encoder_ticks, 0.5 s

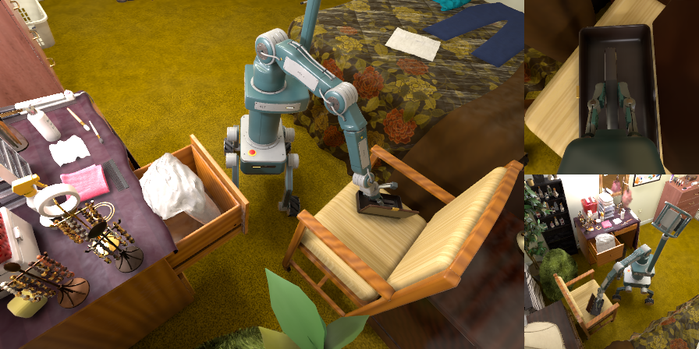R joints -41 90 57 -83 -26 -128, 487 528 546, 12 68 -73, 99 -17 0, 18. Base. Camera 1072 -127 1583, -58 8 -81, 5 100 7
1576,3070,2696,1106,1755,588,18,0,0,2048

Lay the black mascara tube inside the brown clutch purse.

1577,3126,2635,1115,1753,577,12,0,0,2048
